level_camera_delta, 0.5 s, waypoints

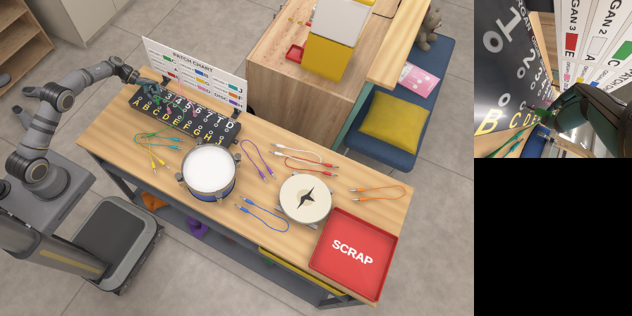R -359 1158 878, 35 60 -72, 90 0 44, 3, tips 14 28 104, 13 49 105, 5 38 53. Base. Camera 1259, 0 89 45, 100 0 0

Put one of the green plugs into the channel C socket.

R500505500500500500497t501511497i502488496m500500500 B501500500
